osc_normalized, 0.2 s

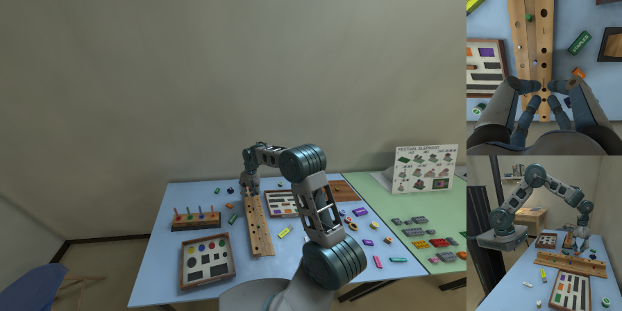R 578 28 880, 0 0 -100, 71 71 0, 24, tips 0 -22 157, 21 0 158, 0 22 157, -22 0 158. Base. Camera 26 156 1569, 79 -6 -61, -8 -100 0

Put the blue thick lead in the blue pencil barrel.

[0.000, -0.001, -0.076, 0.000, 0.000, 0.000, 0.69, 0.000, 0.000, 0.000, 0.000, 0.000, 0.000, 0.000, 0.000, 0.000, 0.000, 0.000, 0.000, 0.000, 0.000, 0.000]
